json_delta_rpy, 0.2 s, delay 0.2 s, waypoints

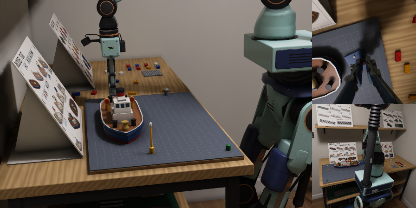R 553 -133 880, 0 -4 -100, -1 -100 4, 11. Base. Camera 646 1596 1321, -13 -95 -28, -99 15 -4

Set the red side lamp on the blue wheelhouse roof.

{"arm": {"position": {"x": -0.7, "y": -1.6, "z": -7.9}, "rotation": {"roll": 0.3, "pitch": -0.3, "yaw": 0.0}, "grip": 0.00}, "base": {"forward": -0.3, "left": -0.2, "turn_left": 0.0}}
